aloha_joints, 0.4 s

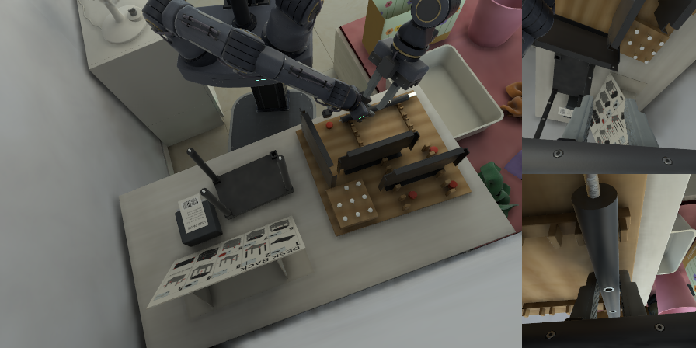R joints -52 98 20 58 -6 21 -54, 235 424 31, -19 54 -82, -94 -34 0, 21. L joints -37 13 -80 95 26 72 -101, 408 383 385, 29 -36 -89, 78 63 0, 34. Torso joints 580. Base. Camera 853 252 1092, -34 -17 -93, -5 98 -17
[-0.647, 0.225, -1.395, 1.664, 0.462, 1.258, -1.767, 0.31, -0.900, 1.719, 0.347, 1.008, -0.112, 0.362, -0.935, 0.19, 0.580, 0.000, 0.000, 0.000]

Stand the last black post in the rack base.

[-0.648, 0.224, -1.396, 1.664, 0.462, 1.257, -1.766, 0.31, -0.910, 1.608, 0.323, 1.095, -0.109, 0.397, -0.897, 0.00, 0.581, 0.000, 0.000, 0.000]
